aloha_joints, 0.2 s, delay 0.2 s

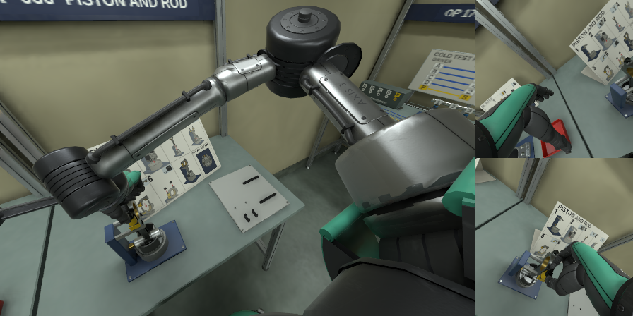R joints 113 18 -108 118 66 -79 108, 400 38 237, 0 0 -100, 100 -5 0, 7, tips 15 31 124, 17 62 125, 6 45 63, -11 43 57, -22 42 51. L joints 55 85 -38 135 71 -78 50, 401 270 312, 0 0 -100, -100 0 0, 96, tips 15 12 123, 21 -106 124, 4 -106 125, -13 -107 122, -28 -104 102. Torso joints 346. Base. Camera 88 -47 583, 63 -42 -65, -54 -84 2
[0.954, 1.488, -0.660, 2.364, 1.233, -1.363, 0.868, 1.00, 0.015, 0.012, 0.123, 0.021, -0.106, 0.124, 0.004, -0.106, 0.125, -0.013, -0.107, 0.122, -0.028, -0.104, 0.102, 1.976, 0.315, -1.893, 2.063, 1.143, -1.383, 1.878, 0.08, 0.015, 0.031, 0.124, 0.017, 0.062, 0.125, 0.006, 0.045, 0.063, -0.011, 0.043, 0.057, -0.022, 0.042, 0.051, 0.346, 0.000, 0.000, 0.000]

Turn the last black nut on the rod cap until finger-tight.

[0.954, 1.487, -0.659, 2.364, 1.233, -1.364, 0.867, 1.00, 0.015, 0.012, 0.123, 0.021, -0.106, 0.124, 0.004, -0.106, 0.125, -0.013, -0.107, 0.122, -0.028, -0.104, 0.102, 1.972, 0.569, -1.942, 2.103, 1.231, -0.819, 0.939, 0.10, 0.015, 0.029, 0.124, 0.015, 0.064, 0.125, 0.006, 0.044, 0.072, -0.010, 0.040, 0.065, -0.022, 0.040, 0.057, 0.346, 0.000, 0.000, 0.000]
